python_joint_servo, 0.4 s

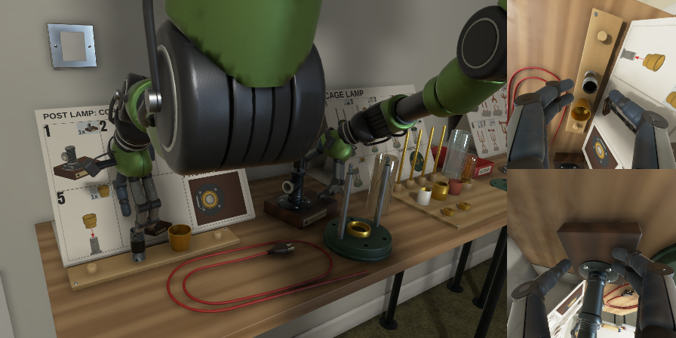R joints 17 21 43 69 -45 110, 612 -242 61, 12 41 -91, -94 -25 -23, 60, tips 0 -39 145, 12 38 146, -12 38 147. L joints -4 4 80 -16 -47 -155, 550 212 101, 0 0 -100, 97 24 0, 51, tips 0 35 146, 12 -34 147, -12 -33 147. Torso joints 842. Base. Camera -97 335 451, 81 -46 -36, -48 -88 5
right.servo_j([0.290, 0.360, 0.756, 1.199, -0.780, 1.915])
right.gripper.move(0.060)
right.move_thumb(0.000, -0.039, 0.145)
right.move_index(0.012, 0.038, 0.146)
right.move_middle(-0.012, 0.038, 0.147)
left.servo_j([-0.069, 0.074, 1.395, -0.280, -0.816, -2.706])
left.gripper.move(0.051)
left.move_thumb(0.000, 0.035, 0.146)
left.move_index(0.012, -0.034, 0.147)
left.move_middle(-0.012, -0.033, 0.147)
torso.move(0.842)
base.move(0.000, 0.000, 0.000)

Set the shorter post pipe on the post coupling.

right.servo_j([0.295, 0.362, 0.721, 1.243, -0.778, 1.861])
right.gripper.move(0.071)
right.move_thumb(0.000, -0.039, 0.146)
right.move_index(0.012, 0.060, 0.147)
left.servo_j([-0.073, 0.125, 1.169, -0.333, -0.648, -2.635])
left.gripper.move(0.020)
left.move_thumb(0.000, 0.019, 0.143)
left.move_index(0.012, -0.020, 0.145)
left.move_middle(-0.012, -0.019, 0.145)
